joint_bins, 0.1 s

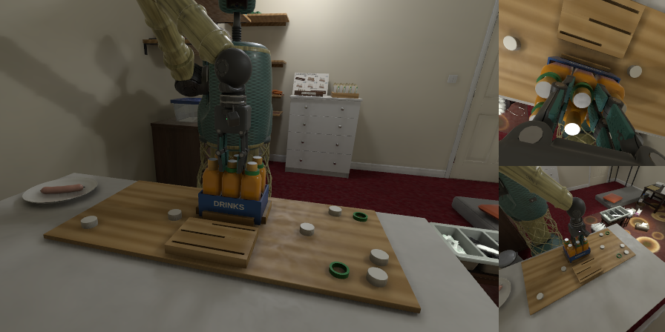R joints 131 11 36 100 -45 -50 68, 739 -18 166, 0 0 -100, -29 -96 0, 34. Torso joints 558. Camera 1374 -22 373, -95 7 -32, 7 100 3

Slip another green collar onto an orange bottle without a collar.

128 128 128 128 128 128 128 112 128
